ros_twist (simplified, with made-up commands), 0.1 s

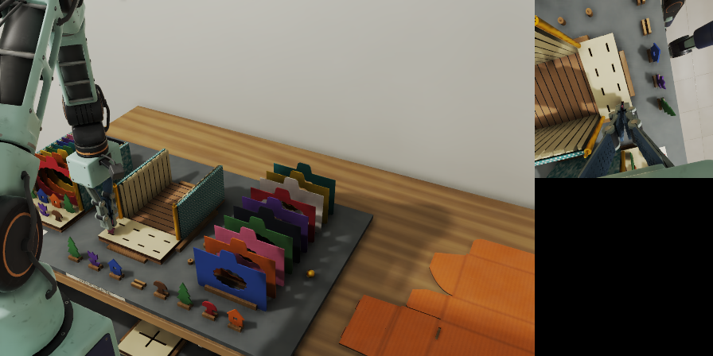R 440 246 869, 0 0 -100, -100 1 0, 2. Base. Camera -228 -503 1620, 73 38 -56, 46 -89 0

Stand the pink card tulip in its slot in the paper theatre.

twist: {linear: {x: 0.002, y: -0.001, z: -0.034}, angular: {x: 0.00, y: 0.00, z: 0.00}}
gripper: {position: 0.000}
cmd_vel: {linear: {x: 0.000, y: 0.000}, angular: {z: 0.00}}
